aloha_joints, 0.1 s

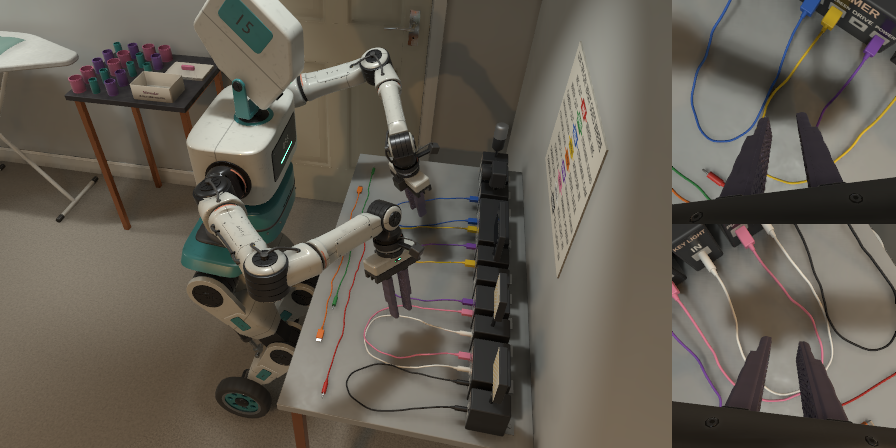R joints 101 52 -100 107 -101 88 -83, 503 -293 123, 22 -19 -96, -67 -74 -1, 29. L joints 109 15 -111 93 -87 82 -63, 506 84 123, 22 20 -95, 67 -74 0, 29. Torso joints 285. Base. Camera 545 -1128 1159, -17 72 -68, 98 21 -2
[1.909, 0.264, -1.929, 1.621, -1.526, 1.429, -1.095, 0.23, 1.760, 0.911, -1.743, 1.867, -1.766, 1.543, -1.444, 0.23, 0.285, 0.000, 0.000, 0.000]

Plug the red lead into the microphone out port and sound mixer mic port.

[1.922, 0.277, -1.929, 1.694, -1.492, 1.466, -0.893, 0.20, 1.764, 1.009, -1.748, 1.938, -1.768, 1.594, -1.314, 0.20, 0.285, 0.000, 0.000, 0.000]
